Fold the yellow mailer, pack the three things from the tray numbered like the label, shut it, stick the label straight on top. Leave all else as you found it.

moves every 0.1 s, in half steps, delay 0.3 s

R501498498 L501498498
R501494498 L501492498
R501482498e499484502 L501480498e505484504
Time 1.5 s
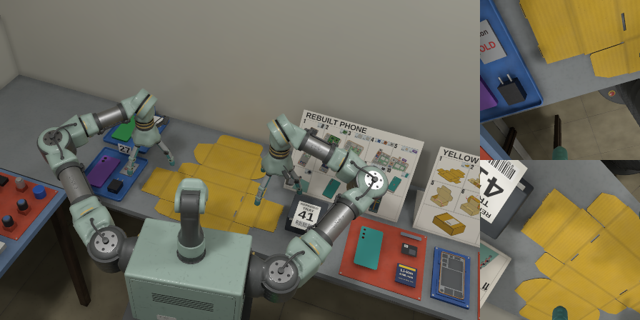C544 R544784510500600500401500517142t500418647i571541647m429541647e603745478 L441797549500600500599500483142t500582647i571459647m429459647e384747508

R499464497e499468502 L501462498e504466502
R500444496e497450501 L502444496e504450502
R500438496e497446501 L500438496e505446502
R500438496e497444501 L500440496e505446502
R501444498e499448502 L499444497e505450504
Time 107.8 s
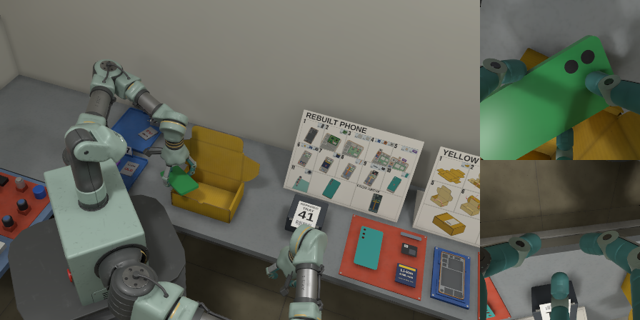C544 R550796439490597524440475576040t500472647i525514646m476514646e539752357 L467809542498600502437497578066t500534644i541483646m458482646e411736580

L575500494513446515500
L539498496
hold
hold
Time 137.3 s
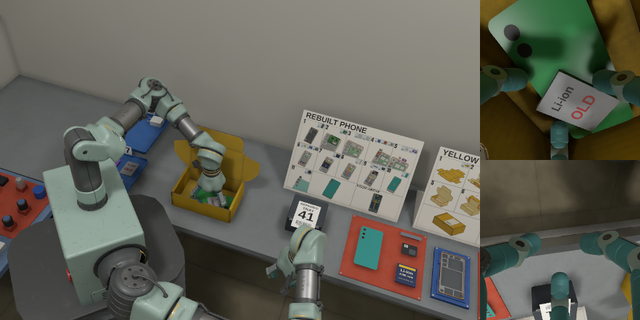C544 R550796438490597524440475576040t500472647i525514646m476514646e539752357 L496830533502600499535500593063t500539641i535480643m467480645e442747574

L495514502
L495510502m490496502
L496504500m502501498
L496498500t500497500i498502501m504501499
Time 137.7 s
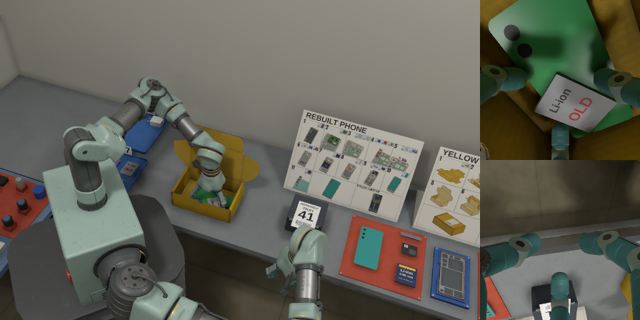C544 R550796438490597524440475576040t500472647i525514646m476514646e539752357 L496830533502600499536500593068t500541643i535480643m462479646e442747574

L496476500500500500500t500494499i494504499m509504499
L496440500m507503500e493460506
L496404500m506503500
L494388499t500505501i505497501m504502497
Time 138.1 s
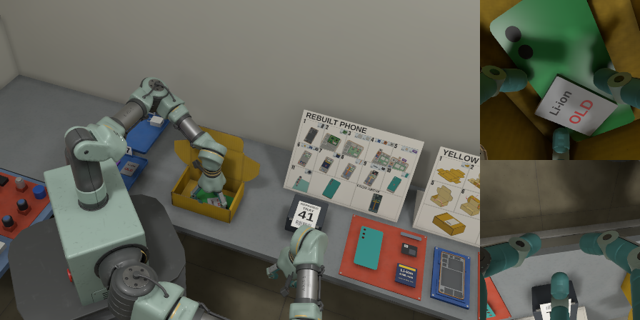C544 R550796438490597524440475576040t500472647i525514646m476514646e539752357 L495831533500600500535500594071t500540643i534480643m456476646e443747574

L473400501m502501497
L439428504
L399458510
L371482515
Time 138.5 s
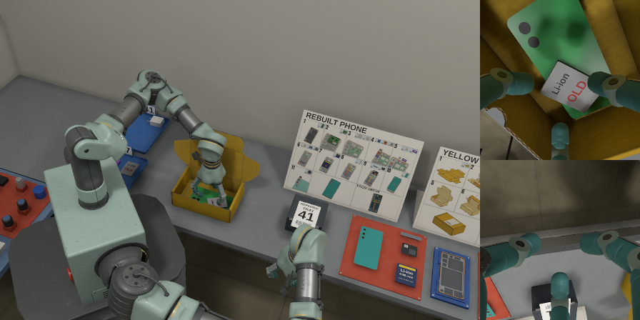C544 R550796439490597524440475576040t500472647i525514646m476514646e539752357 L495821533500600500535500594058t500535642i529483642m463479646e442739575

L357494521500494500500
L353498531499486502500
L358498544499474502500
L363498557499464502500
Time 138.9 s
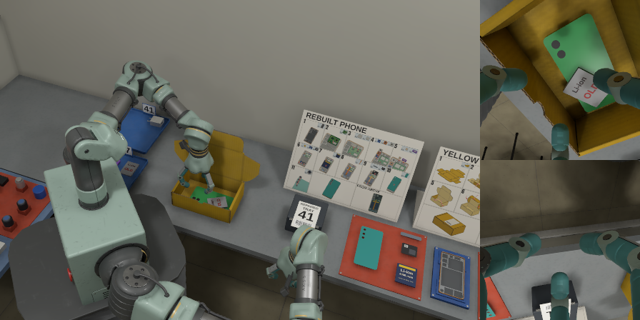C544 R550796438490597524440475576040t500472647i525514646m476514646e539752357 L482809535500600500535500594065t500541643i535480643m464480644e429734578

L374498571500456500500t500501501i501500501
L390498584502452501500
L414498600502452501500
L439496617502452501500
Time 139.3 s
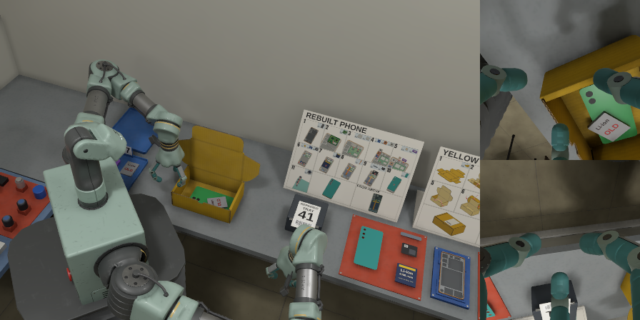C544 R550796439490597524440475576040t500472647i525514646m476514646e539752357 L461809540500600500526500596065t500541643i535480643m464480643e400737580

L461496632500452500500
L477494641500452500500e466510483
L483494646499452502500e490506493
L489492648502454501500e507502503
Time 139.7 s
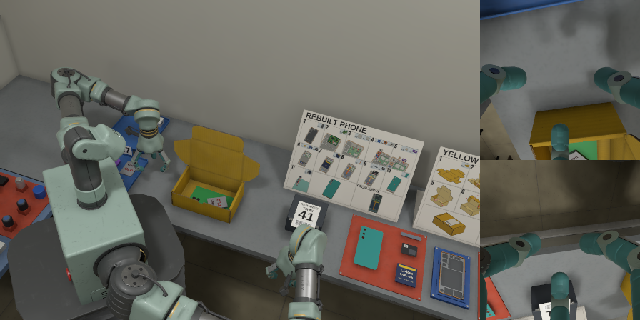C544 R550796439490597524440475576040t500472647i525514646m476514646e539752357 L442809557501600500496500600067t500542644i536480644m464480643e374741574

L488492650502454501500e522496510
L489492648502454501500
L489492648502452501500
L490492649502452501500
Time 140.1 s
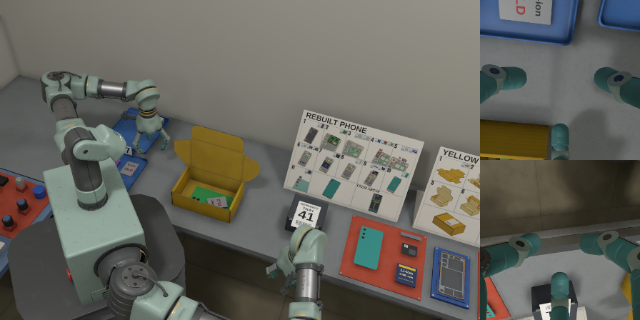C544 R550796439490597524440475576040t500472647i525514646m476514646e539752357 L439809578500600499472501596067t500542644i536480644m464480643e369743571

L489494646502452501500
L490496640503452499500
L490508625504452500500
Re501502503 L492528606504452500500e591494523
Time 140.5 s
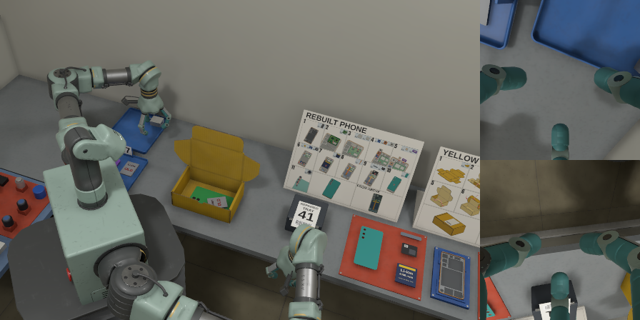C544 R550796439490597524440475576040t500472647i525514646m476514646e539752357 L437808607500600499444501583067t500542644i536480644m464480643e375741574

L494536576504460502500
L496526542
hold
hold
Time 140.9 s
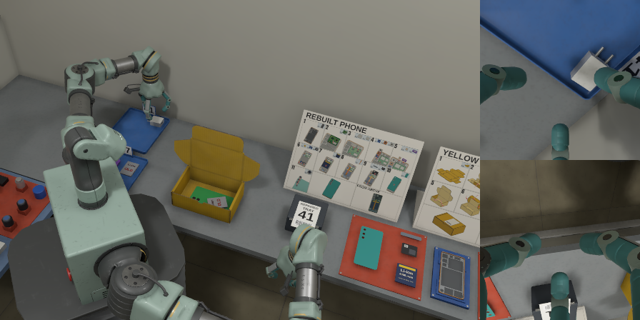C544 R550796439490597524440475576040t500472647i525514646m476514646e539752357 L435809627500600499426501567067t500542644i536480644m464480643e388740578

L497496497
hold
L501512503t500498500i497501500m502501500
L507542510500502500500t500494499i493504499m507503499
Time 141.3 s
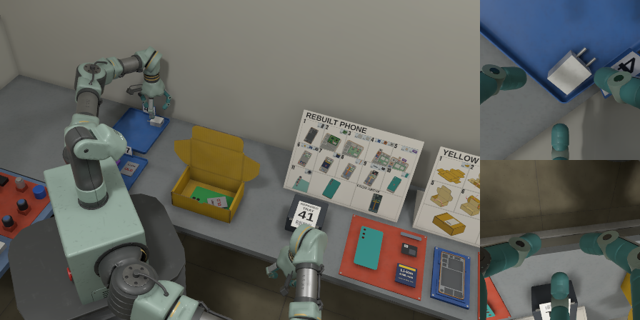C544 R550796439490597524440475576040t500472647i525514646m476514646e539752357 L435813635500600500417500556067t500542644i536480644m464480643e393740579

L510568513t500499500i499500500m501500500
L510578513t500497499i496502499m504502499
L507570510500502500500t500493498i492505497m508505497
L503556503t500489497i487508495m513508495
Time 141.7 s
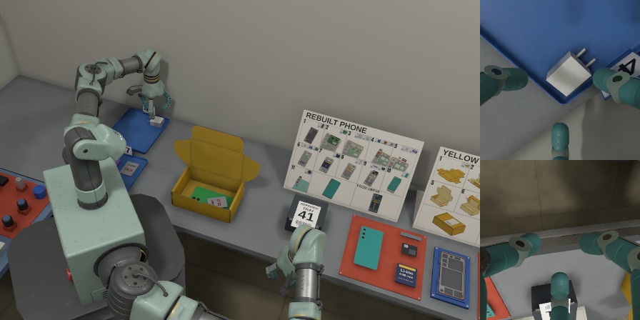C544 R550796439490597524440475576040t500472647i525514646m476514646e539752357 L435816636500600500417500556061t500539644i533481644m467481643e395740580

L500538500t500501496i502499495m498499495
L497522497t500504499i507496501m494497501
Lt500501501i502498501m500501501
L499512497t500499501i500500501m501502501
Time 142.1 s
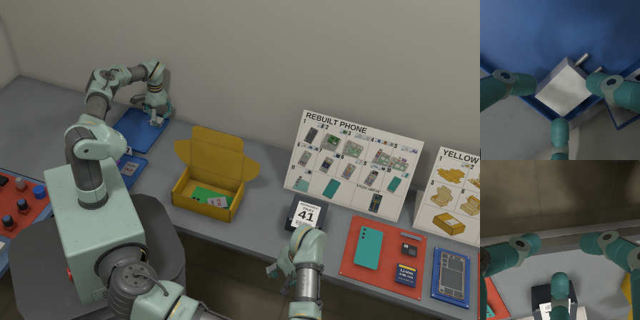C544 R550796439490597524440475576040t500472647i525514646m476514646e539752357 L437828638500600500418500557044t500532642i525486641m475485640e403746580

L502510496t500498500i496502498m504503498
L502512495t500496499i496502497m505504497
L502514495t500494498i496503497m505504497
L502514495t500493498i496502497m506505497
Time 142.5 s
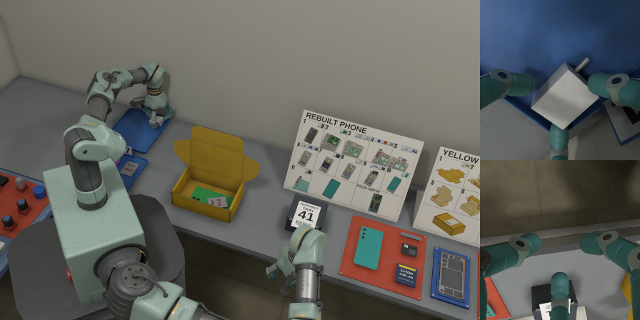C544 R550796438490597524440475576040t500472647i525514646m476514646e539752357 L436830638499600501417499556052t500535640i528484640m471482640e404748580

L502514495t500493498i496502497m506506496
Lt500492497i495503494m509507492
Lt500489494i494504492m512509489
Lt500489494
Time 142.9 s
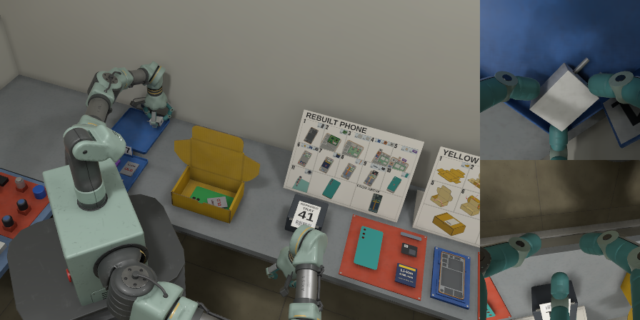C544 R550796438490597524440475576040t500472647i525514646m476514646e539752357 L436831639499600501417498556048t500535638i524486637m472482638e405748580

L502502495
L502492495
L502470495497504497500
L501438494499512497500
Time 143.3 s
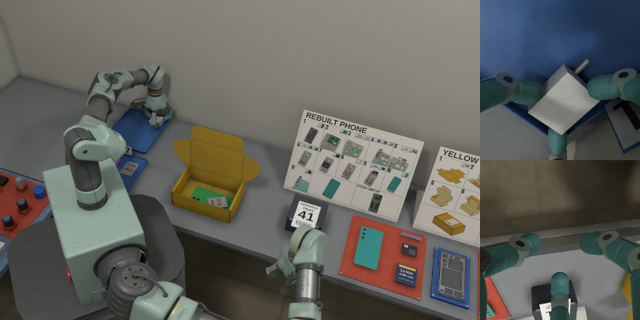C544 R550796439490597524440475576040t500472647i525514646m476514646e539752357 L436832639499600501418498557045t500534633i522488632m473482634e405748580

L499412493501520498500
L497402488500526500500
L495408476500526500500
L496422461500526500500
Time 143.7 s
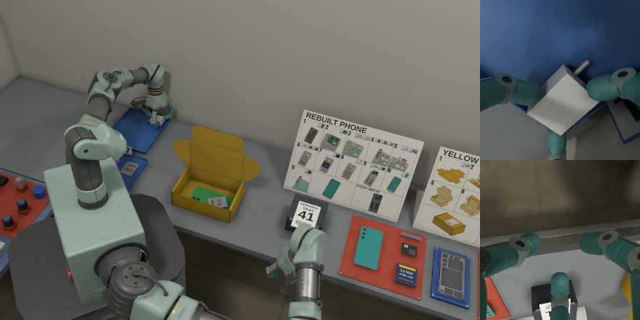C544 R550796439490597524440475576040t500472647i525514646m476514646e539752357 L437829639500600500419500558045t500533633i522487631m474481634e404747580

L496440435500526500500i493502496m510511493
L495460404500526500500
L494476377498526499500
L492486361498526499500
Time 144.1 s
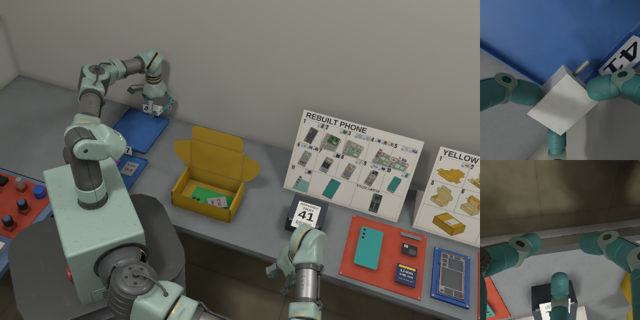C544 R550796439490597524440475576040t500472647i525514646m476514646e539752357 L436814636500600500428500570045t500533633i522487631m474481634e395740580

L493492354498526499500
L494496353500526500500
L492498352499526502500i495503497
L492498352497526501500e452516474
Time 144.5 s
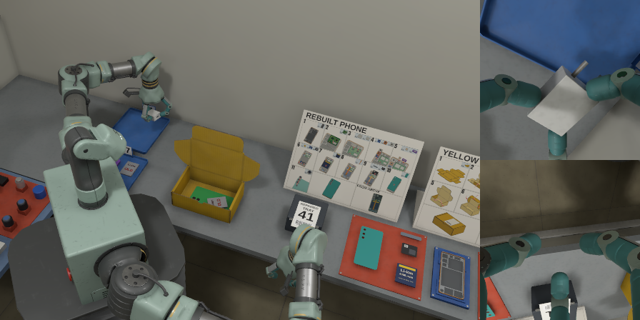C544 R550796439490597524440475576040t500472647i525514646m476514646e539752357 L436810621500600501438500579045t500533633i521486631m473481634e379740576

L492498352497526501500e459516479
L492498352498526499500e471518482
L497496354498526499500
L506496358498526499500
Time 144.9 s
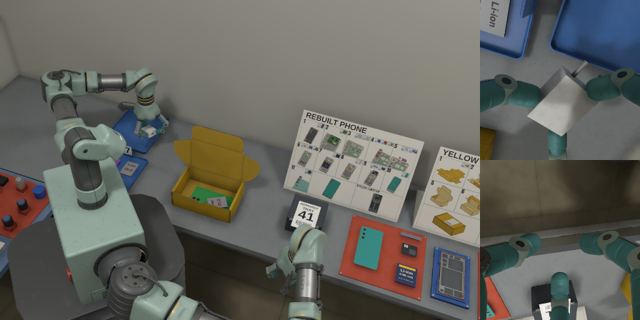C544 R550796439490597524440475576040t500472647i525514646m476514646e539752357 L434809594500600501452499588045t500533633i522486631m473481634e368743571

L523496370498526499500
L545498384498526499500
L573498401500526500500
L599498415499528502500
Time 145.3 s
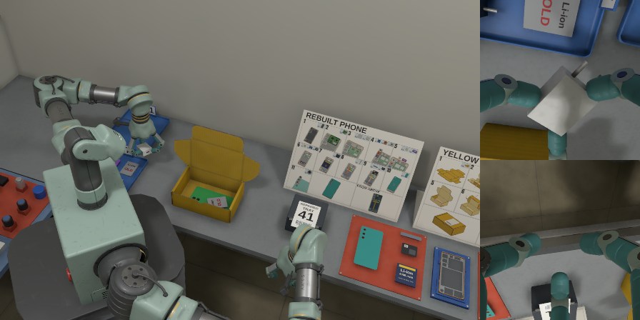C544 R550796439490597524440475576040t500472647i525514646m476514646e539752357 L434809570500600501466499594045t500533633i522486631m473481634e364745568

L617498425499528502500
L625496431497526501500e687460538
L627498441498526499500e682464520
L627498452499524497500
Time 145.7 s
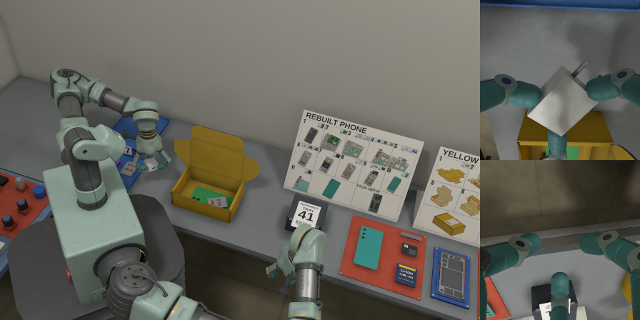C544 R550796439490597524440475576040t500472647i525514646m476514646e539752357 L444809552500600501481499598045t500533633i522486631m473481634e379741576

L625500466499526497500
L622502478499526497500
L599502489500522500500
L562500495i495502498
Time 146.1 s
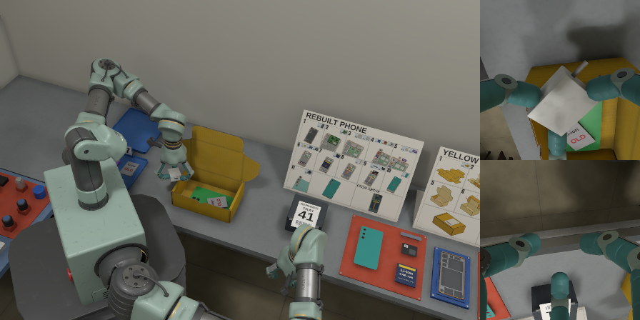C544 R550796439490597524440475576040t500472647i525514646m476514646e539752357 L466809542499600500497500600045t500533633i522486631m473481634e410734580

hold
hold
L496498500499500497500
L496498500
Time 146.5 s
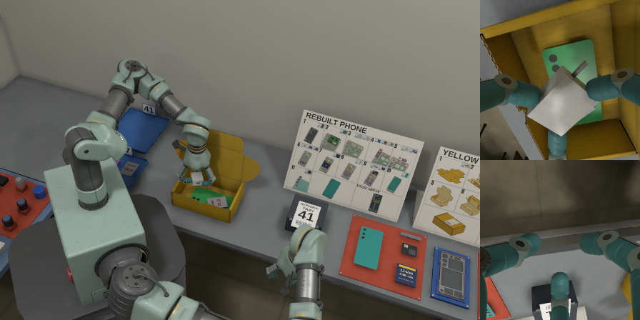C544 R550796439490597524440475576040t500472647i525514646m476514646e539752357 L483810539499600500509500600045t500533633i522486631m473481634e428733578

hold
hold
L497524501505500498500
L498552504508500497500
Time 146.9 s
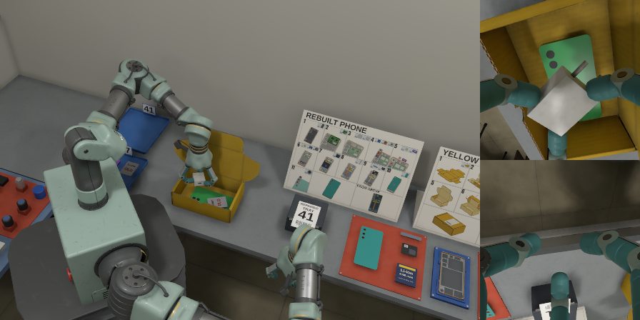C544 R550796438490597524440475576040t500472647i525514646m476514646e539752357 L484810539500600500510500600045t500532633i522486631m473481634e428733578

L496576505511500496500
L498578505511500496500e524536495
L498570505511500496500
L497556503508502497500
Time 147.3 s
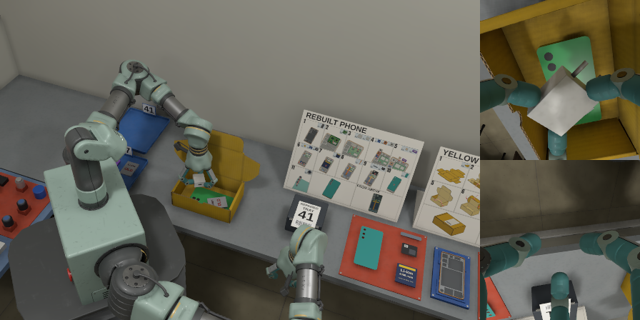C544 R550796438490597524440475576040t500472647i525514646m476514646e539752357 L484814539501600502510498600045t500532633i522486631m473481634e429735578

L497542501
L498530499t500493498i497501499m509508495
L498518499t500498499i499501499m503503498
Lt500501501i501500500m499500501
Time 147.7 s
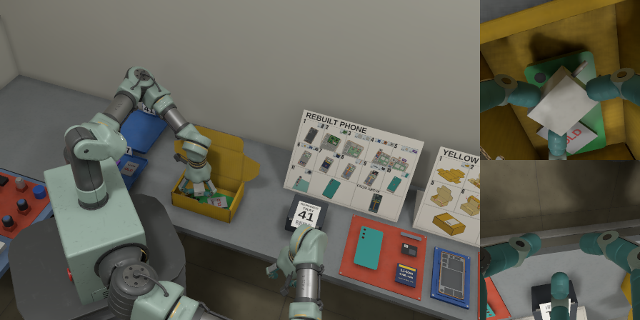C544 R550796439490597524440475576040t500472647i525514646m476514646e539752357 L484826541502600507510492599045t500532633i522486631m473481634e432741578

Lt500502503i502499500m498499503
Lt500503505i503498500m497499505
Lt500506507i504498502m497499506
Lt500507507i508496508m497500505
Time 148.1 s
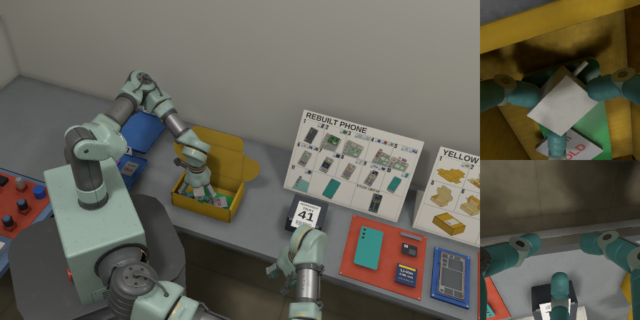C544 R550796439490597524440475576040t500472647i525514646m476514646e539752357 L484831541503600508510492599046t500533633i522486631m472481634e433743577

Lt500510506m499501500
Lt500504502i505498505m499502500
Lt500499497m498502499
Lt500495496
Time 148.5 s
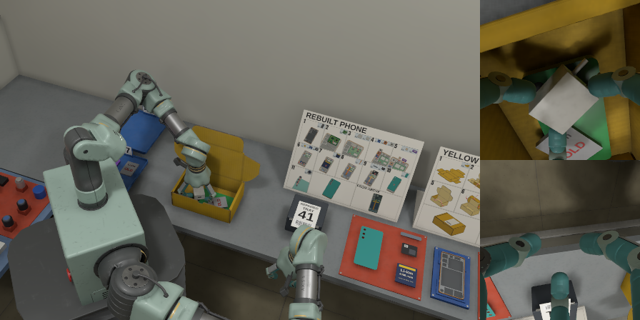C544 R550796438490597524440475576040t500472647i525514646m476514646e539752357 L484830541503600509510491599055t500537638i527483634m469479640e433743577

Lt500497496
Lt500498498i501500500
Lt500499499
Lt500499500
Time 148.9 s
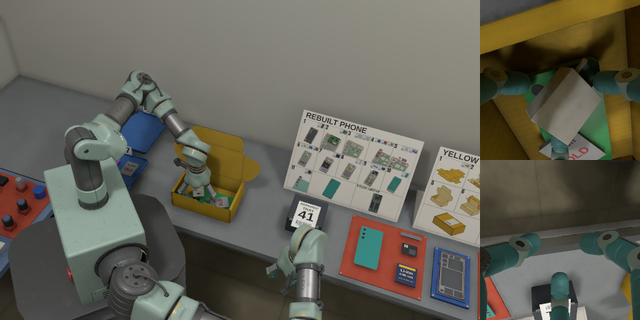C544 R550796439490597524440475576040t500472647i525514646m476514646e539752357 L484831541503600508510492599059t500539638i532481639m467482639e433744577

Lt500499501
L498492499i501499501m500499501
L498462499t500498501
L498426499t500498501i501499502m499499502
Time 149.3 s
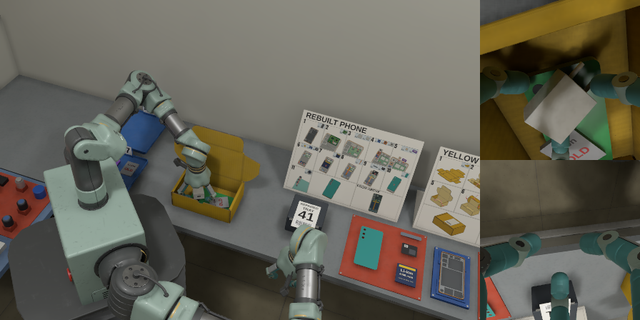C544 R550796438490597524440475576040t500472647i525514646m476514646e539752357 L484831541503600508510491599059t500537636i533481639m467482639e433744577

L498400499t500498502
L494394499500496500500t500504504i501499502m498499502
L484414502500482500500t500506505e476454505
L474438504498464499500t500506504i502499502m499499502e469470506
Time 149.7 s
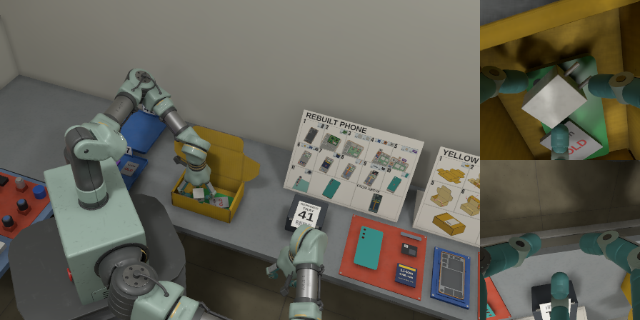C544 R550796439490597524440475576040t500472647i525514646m476514646e539752357 L484826541503600508510492599059t500535637i534480640m466481640e432741578

L464464506496446498500e464488506
L457480507494432499500t500503502i502499502m499499502
L454488510494424499500i501500502
L449494510494420499500t500502503i501499503m498499503
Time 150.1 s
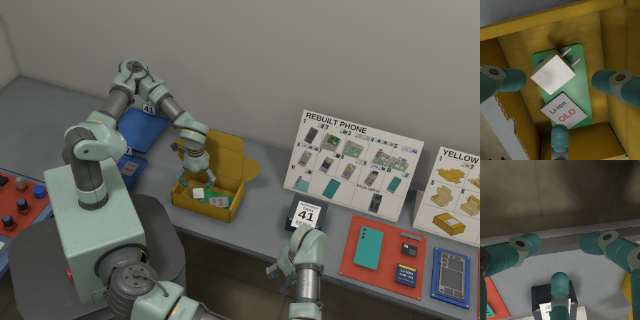C544 R550796438490597524440475576040t500472647i525514646m476514646e539752357 L482811541503600508502492600065t500540643i535479643m464479642e427733578

L447496511495420498500t500501502
L448496509496422498500t500501502i501499502
L448496509496422498500
L449496510494422499500t500502500i501500500m499500500
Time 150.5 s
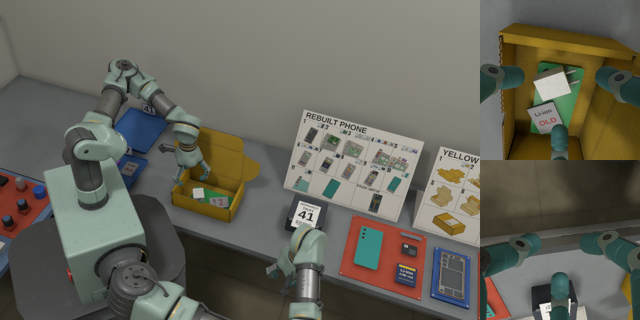C544 R550796439490597524440475576040t500472647i525514646m476514646e539752357 L475809543501600505461495592071t500543645i538478645m463478645e419734580

L449496510494420499500t500501500
L451496511494426499500e438506496
L464496506496446498500
hold
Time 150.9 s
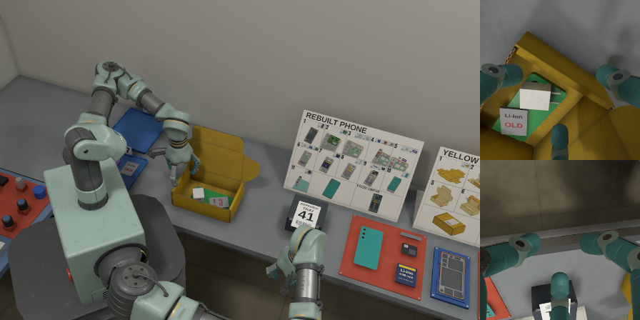C544 R550796439490597524440475576040t500472647i525514646m476514646e539752357 L467808544500600503428498570073t500544647i539477647m462478646e408738581

L494498499
hold
hold
hold
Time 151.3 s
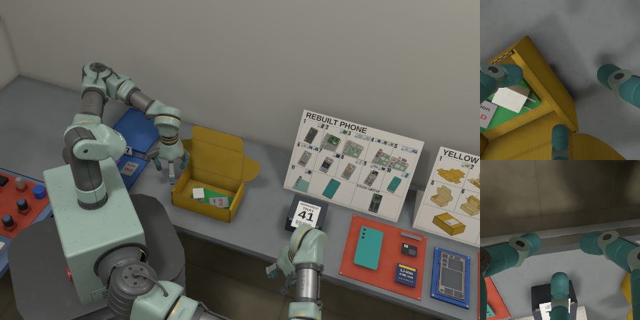C544 R550796439490597524440475576040t500472647i525514646m476514646e539752357 L460808546500600500407500536074t500545647i539478647m461478646e399738580

B500500501
L501496498500502500500 B500499502
L503496497 B501499504
L506496496 B501499505
